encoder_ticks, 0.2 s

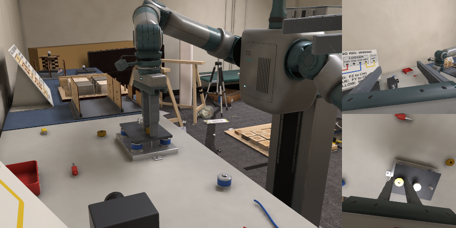R joints 111 -4 -108 76 -64 77 68, 591 136 73, 0 0 -100, 11 -99 0, 37. L joints 12 59 56 112 -80 78 -3, 482 569 353, 90 -42 -7, -41 -90 15, 128. Torso joints 555. Base. Camera 842 933 371, -35 -89 -29, -93 37 -1
3314,2001,816,2918,1320,2923,2821,37,2181,2721,2690,3327,1138,2940,2010,128,555,0,0,2048

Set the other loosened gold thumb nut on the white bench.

3327,1999,799,2921,1338,2908,2975,37,2182,2721,2690,3327,1138,2940,2011,128,555,0,0,2048
